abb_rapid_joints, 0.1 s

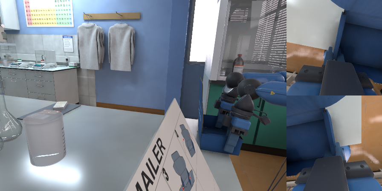R joints -22 -2 93 -4 -81 22, 437 -88 827, 18 0 -98, 0 -100 0, 13. L joints -19 -3 94 -8 -83 19, 435 124 829, 18 9 -98, 0 -100 -9, 15. Torso joints 779. Base. Camera 610 736 1167, 24 -93 -26, -97 -25 3
T_ROB_R: MoveAbsJ [-21.9,-2.0,92.8,-3.9,-81.3,22.2], vmax, fine, tool0;
T_ROB_R: g_MoveTo 12.9;
T_ROB_L: MoveAbsJ [-19.5,-3.1,94.2,-8.3,-83.2,19.3], vmax, fine, tool0;
T_ROB_L: g_MoveTo 14.7;
Set_torso [779.3];
Set_base [0.0,0.0,0.0];

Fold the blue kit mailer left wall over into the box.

T_ROB_R: MoveAbsJ [-22.0,-1.9,92.5,-3.7,-81.2,21.8], vmax, fine, tool0;
T_ROB_R: g_MoveTo 0.4;
T_ROB_L: MoveAbsJ [-23.3,-1.4,91.5,-14.7,-85.3,22.6], vmax, fine, tool0;
T_ROB_L: g_MoveTo 0.8;
Set_base [-0.1,0.0,0.0];
